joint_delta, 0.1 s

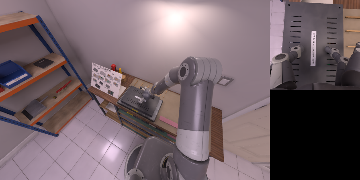R joints -23 41 7 114 60 26 -39, 493 374 957, 2 50 -87, 100 -4 1, 70, tips 0 -49 176, 30 126 155, 0 44 178, -30 126 156. Torso joints 880. Base. Head 28 52. Camera 7 192 1742, 54 29 -79, 47 -88 0

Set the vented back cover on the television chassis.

R504506505500507495492486t500532492i500500500m500452483r500500500 E499500
